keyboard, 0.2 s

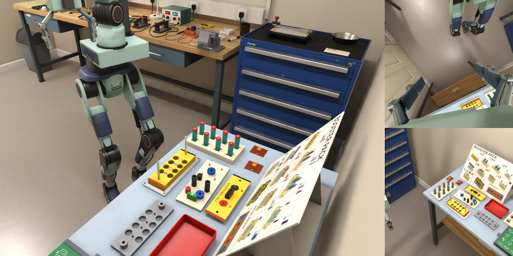R -412 335 998, 0 100 0, 77 0 64, 138. Base. Camera 1488, 1 56 83, 100 -3 0

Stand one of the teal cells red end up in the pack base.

B 13 -12 0.0
